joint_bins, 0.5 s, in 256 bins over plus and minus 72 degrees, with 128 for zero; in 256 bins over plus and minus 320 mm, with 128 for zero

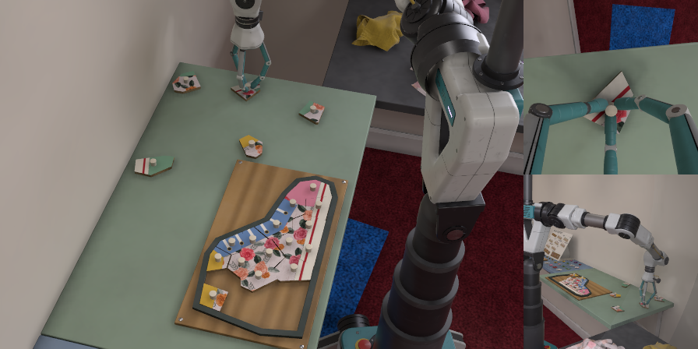R joints 43 91 -76 81 -83 58 43, 338 -612 21, 0 0 -100, -57 82 0, 10, tips 0 -11 200, 10 6 200, -10 6 200. Torso joints 413. Base. Camera 462 1004 1420, -7 -68 -73, -100 9 1

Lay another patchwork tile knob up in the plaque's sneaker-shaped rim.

130 132 131 133 127 133 128 0 128 128 128 128 128 128 128 128 128 128 128 128 128
